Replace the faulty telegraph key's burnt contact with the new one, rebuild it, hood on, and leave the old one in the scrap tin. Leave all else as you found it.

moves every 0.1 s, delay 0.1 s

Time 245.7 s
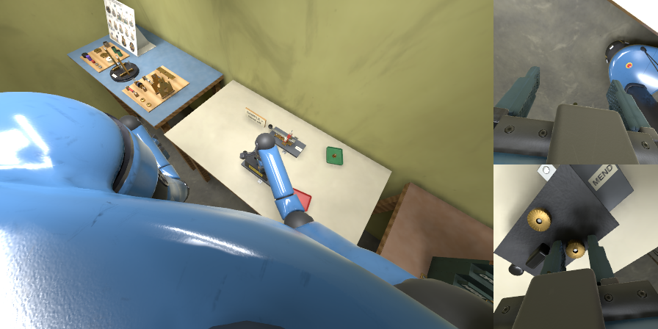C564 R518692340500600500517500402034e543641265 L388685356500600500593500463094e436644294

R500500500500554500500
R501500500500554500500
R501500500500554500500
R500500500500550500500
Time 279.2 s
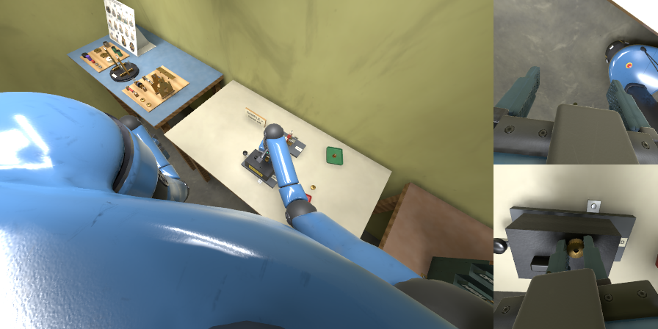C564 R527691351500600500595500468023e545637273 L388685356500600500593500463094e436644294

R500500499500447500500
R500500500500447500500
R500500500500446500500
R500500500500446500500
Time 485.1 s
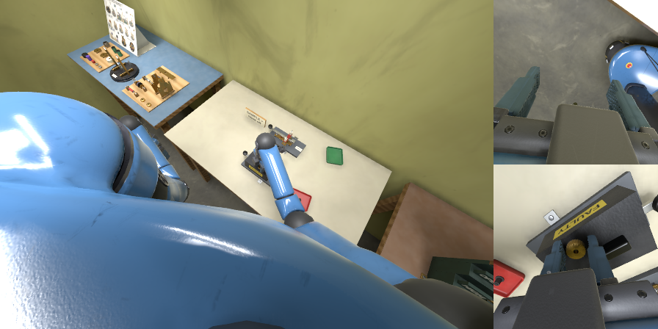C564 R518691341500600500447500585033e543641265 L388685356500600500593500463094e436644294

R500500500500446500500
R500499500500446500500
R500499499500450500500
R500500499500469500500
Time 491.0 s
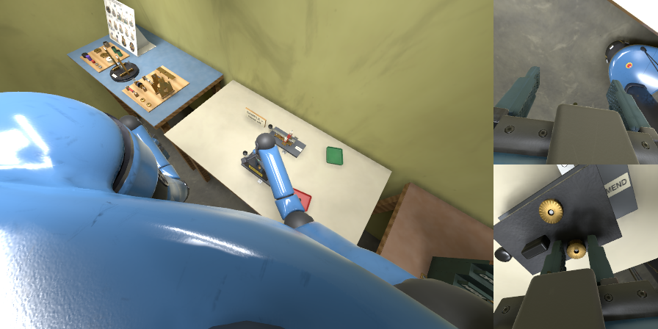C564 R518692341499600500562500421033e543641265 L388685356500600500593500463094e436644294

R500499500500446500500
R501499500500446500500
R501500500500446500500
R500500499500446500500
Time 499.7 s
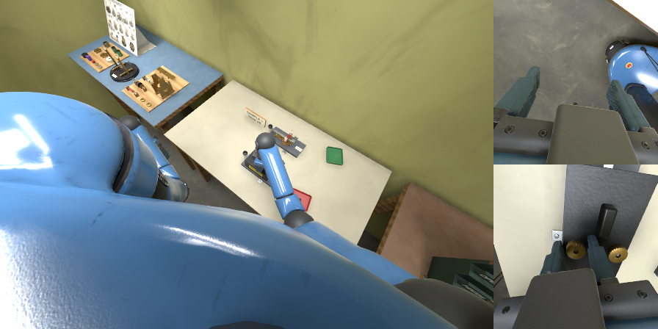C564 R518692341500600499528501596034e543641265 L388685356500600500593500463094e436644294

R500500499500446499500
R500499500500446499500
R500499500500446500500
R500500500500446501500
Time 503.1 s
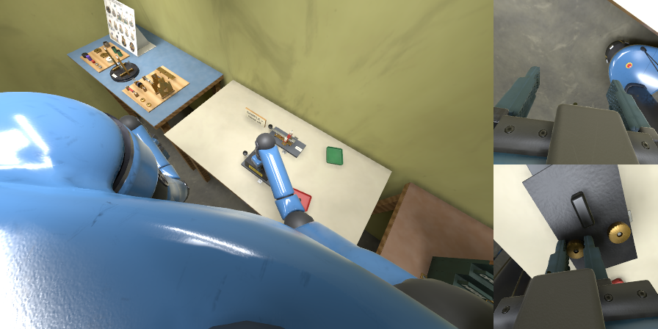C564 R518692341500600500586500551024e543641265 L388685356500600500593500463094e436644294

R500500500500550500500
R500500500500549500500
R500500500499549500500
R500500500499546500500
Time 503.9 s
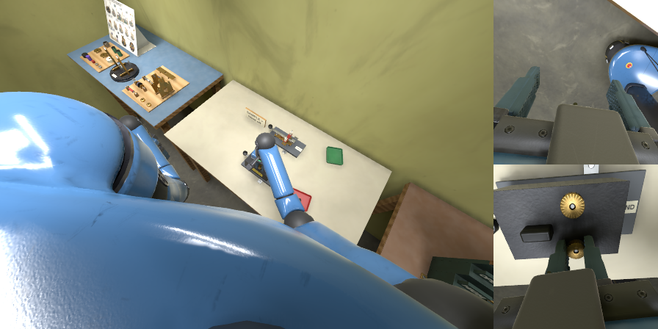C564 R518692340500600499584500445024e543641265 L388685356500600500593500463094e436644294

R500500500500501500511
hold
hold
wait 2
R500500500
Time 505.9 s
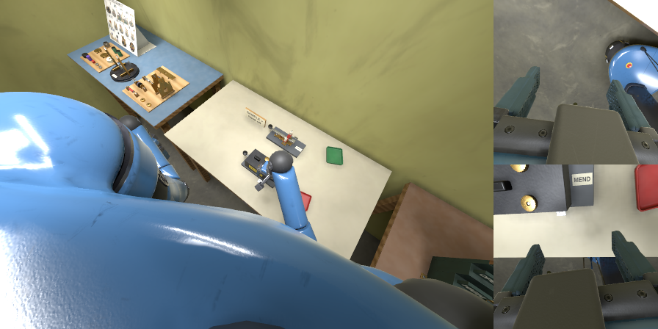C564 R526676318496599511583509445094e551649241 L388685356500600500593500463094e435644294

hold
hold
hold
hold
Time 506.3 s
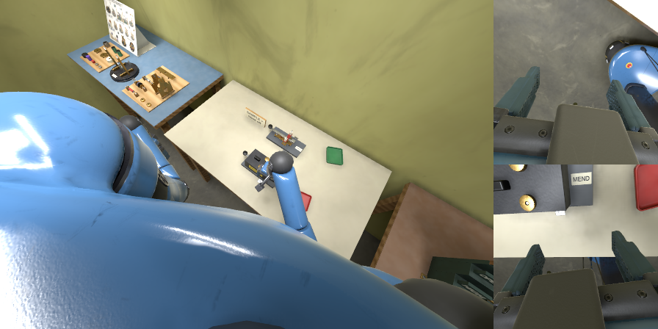C564 R526676318496599511583509445094e551649241 L388685356500600500593500463094e435644294

hold
hold
hold
hold
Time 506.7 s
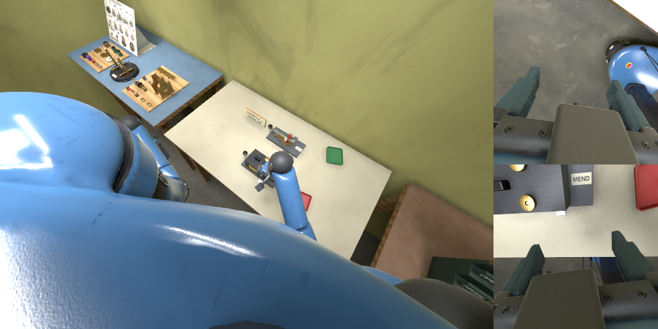C564 R526676318496599511583509445094e551649241 L388685356500600500593500463094e436644294

hold
hold
hold
hold
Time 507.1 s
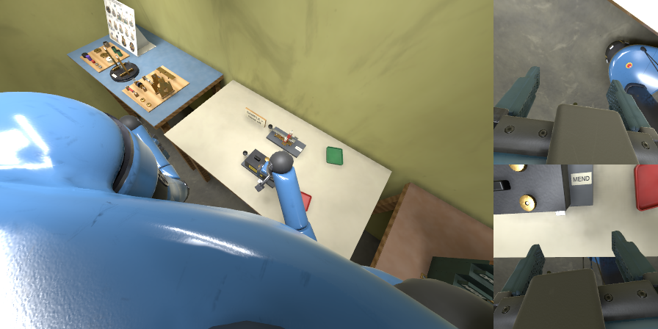C564 R526676318496599511583509445094e551649241 L388685356500600500593500463094e436644294

done
